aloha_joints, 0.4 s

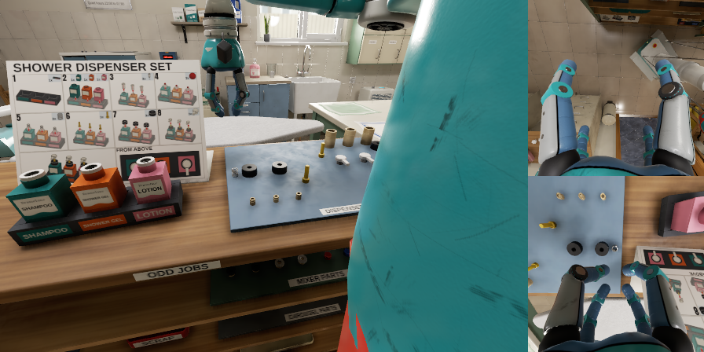R joints 46 76 -38 103 86 -96 35, 431 -424 177, 0 0 -100, 100 -3 0, 29, tips 0 -21 123, 22 0 123, 0 21 123, -21 0 123. L joints 80 67 -51 104 -79 107 -34, 435 285 323, 0 0 -100, 0 -100 0, 126, tips 0 73 123, 73 0 123, 0 -73 123, -73 0 123. Torso joints 548. Base. Head -58 31. Camera 123 -77 285, 45 -73 -52, -85 -53 0
[1.389, 1.165, -0.894, 1.810, -1.374, 1.874, -0.585, 1.00, 0.000, 0.073, 0.123, 0.073, 0.000, 0.123, 0.000, -0.073, 0.123, -0.073, 0.000, 0.123, 0.796, 1.331, -0.671, 1.793, 1.494, -1.671, 0.619, 0.23, 0.000, -0.021, 0.123, 0.022, 0.000, 0.123, 0.000, 0.021, 0.123, -0.021, 0.000, 0.123, 0.548, 0.000, 0.000, 0.000, -1.013, 0.541]

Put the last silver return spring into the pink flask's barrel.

[1.390, 1.166, -0.894, 1.810, -1.373, 1.874, -0.585, 1.00, 0.000, 0.073, 0.123, 0.073, 0.000, 0.123, 0.000, -0.073, 0.123, -0.073, 0.000, 0.123, 0.652, 1.246, -0.743, 1.736, 1.342, -1.496, 0.579, 0.23, 0.000, -0.021, 0.123, 0.021, 0.000, 0.123, 0.000, 0.021, 0.123, -0.022, 0.000, 0.123, 0.548, 0.000, 0.000, 0.000, -1.012, 0.541]
